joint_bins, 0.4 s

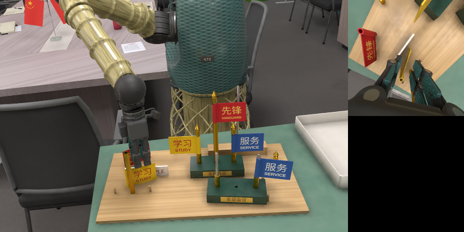R joints 127 29 36 93 -55 -60 -74, 810 -219 108, 0 0 -100, 92 38 0, 30. Torso joints 557. Base. Camera 1744 -4 765, -87 -9 -48, -6 99 -8

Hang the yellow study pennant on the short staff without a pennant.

124 127 126 128 126 133 129 69 128 128 128 128
